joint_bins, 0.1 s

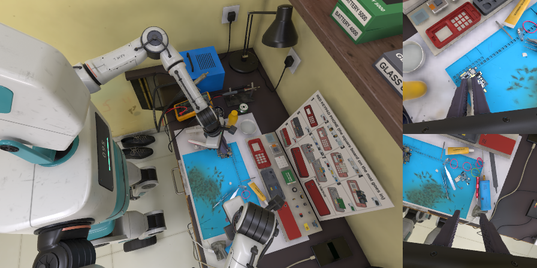R joints 102 54 -88 103 100 -100 40, 446 -268 211, 0 0 -100, 17 -99 0, 45. L joints 99 21 -120 94 79 -47 51, 542 52 25, 32 -17 -93, -47 -88 0, 11. Torso joints 305. Base. Camera 333 -268 898, 13 43 -89, 97 -26 2

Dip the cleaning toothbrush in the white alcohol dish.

128 128 128 128 128 128 128 91 127 127 129 124 130 128 125 0 128 128 128 128
